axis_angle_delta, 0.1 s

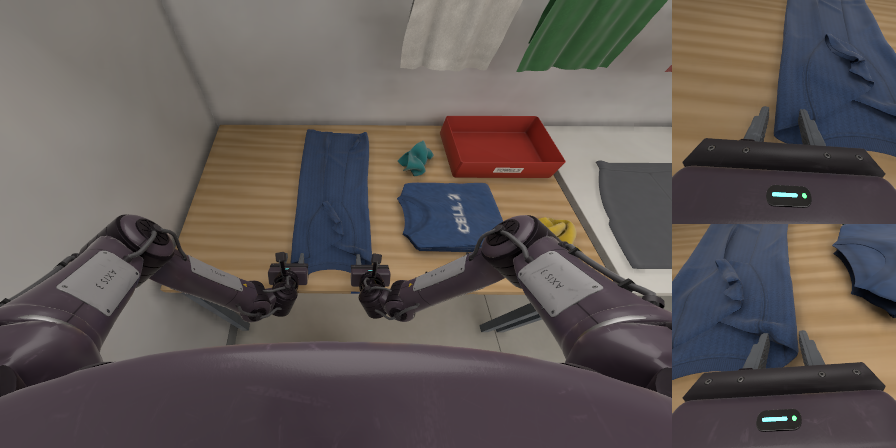R 482 -98 29, 82 0 -58, 0 -100 0, 42. L 487 139 28, 82 0 -57, 0 -100 0, 42. Base. Head 0 58. Camera 125 0 821, 53 0 -85, 0 -100 0

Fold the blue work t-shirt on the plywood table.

right position: 0.2 -0.1 -0.7
left position: 0.1 0.0 -0.7
base: 0.0 0.0 0.0
